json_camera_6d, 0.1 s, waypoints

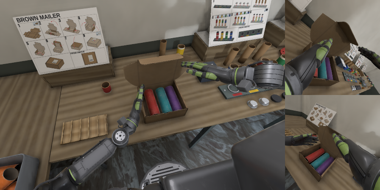R 217 -38 557, -42 49 77, -55 -80 21, 29, tips 55 104 75, 26 143 97, 4 153 102, -19 144 98, -40 123 85. L 58 26 617, 94 -30 18, 35 75 -56, 29, tips 55 -104 74, 27 -143 97, 5 -153 102, -18 -144 98, -41 -123 85. Base. Camera 686, -3 -59 -81
{"right": {"position": [0.217, -0.038, 0.557], "rotation": [-0.722, 0.335, -0.605, -0.553, -0.805, 0.215], "gripper": 0.029, "thumb": [0.055, 0.104, 0.075], "index": [0.026, 0.143, 0.097], "middle": [0.004, 0.153, 0.102], "ring": [-0.019, 0.144, 0.098], "little": [-0.040, 0.123, 0.085]}, "left": {"position": [0.058, 0.026, 0.617], "rotation": [-0.025, -0.585, -0.811, 0.349, 0.755, -0.555], "gripper": 0.029, "thumb": [0.055, -0.104, 0.074], "index": [0.027, -0.143, 0.097], "middle": [0.005, -0.153, 0.102], "ring": [-0.018, -0.144, 0.098], "little": [-0.041, -0.123, 0.085]}, "base": [0.000, 0.000, 0.000]}

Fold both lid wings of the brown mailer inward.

{"right": {"position": [0.223, -0.048, 0.568], "rotation": [-0.720, 0.200, -0.665, -0.456, -0.858, 0.235], "gripper": 0.029, "thumb": [0.056, 0.103, 0.075], "index": [0.027, 0.144, 0.096], "middle": [0.004, 0.153, 0.102], "ring": [-0.018, 0.144, 0.098], "little": [-0.040, 0.123, 0.086]}, "left": {"position": [0.043, 0.021, 0.609], "rotation": [-0.028, -0.584, -0.811, 0.393, 0.740, -0.547], "gripper": 0.029, "thumb": [0.055, -0.104, 0.074], "index": [0.027, -0.143, 0.097], "middle": [0.004, -0.153, 0.103], "ring": [-0.017, -0.145, 0.098], "little": [-0.041, -0.123, 0.085]}, "base": [0.000, 0.000, -0.001]}
